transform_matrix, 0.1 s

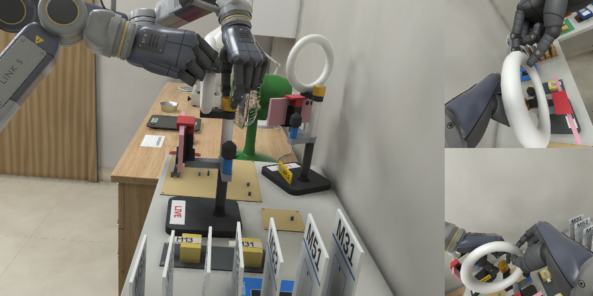R 582 28 331, 46 73 -50, 89 -41 22, 8, tips 15 31 124, 16 62 125, 7 45 63, -10 43 56, -22 42 51. L 614 101 264, -6 -3 -100, -56 83 0, 14, tips 14 -27 124, 16 -66 125, 6 -45 69, -10 -42 61, -22 -41 55. Camera 734 -658 453, -15 92 -35, 98 20 9
right matrix: 0.044 0.887 0.459 0.582 0.543 -0.407 0.735 0.028 0.839 0.217 -0.499 0.331; gripper: 0.008; thumb: 0.015 0.031 0.124; index: 0.016 0.062 0.125; middle: 0.007 0.045 0.063; ring: -0.010 0.043 0.056; little: -0.022 0.042 0.051
left matrix: -0.828 -0.559 -0.057 0.614 -0.558 0.829 -0.035 0.101 0.066 0.003 -0.998 0.264; gripper: 0.014; thumb: 0.014 -0.027 0.124; index: 0.016 -0.066 0.125; middle: 0.006 -0.045 0.069; ring: -0.010 -0.042 0.061; little: -0.022 -0.041 0.055

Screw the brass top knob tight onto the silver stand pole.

right matrix: 0.044 0.887 0.460 0.582 0.542 -0.408 0.735 0.028 0.839 0.217 -0.499 0.331; gripper: 0.000; thumb: 0.017 0.043 0.121; index: 0.017 0.050 0.121; ring: -0.010 0.044 0.055; little: -0.021 0.041 0.051
left matrix: -0.828 -0.559 -0.056 0.614 -0.558 0.829 -0.035 0.101 0.066 0.003 -0.998 0.264; gripper: 0.000; thumb: 0.012 -0.045 0.119; index: 0.018 -0.048 0.120; little: -0.022 -0.041 0.054
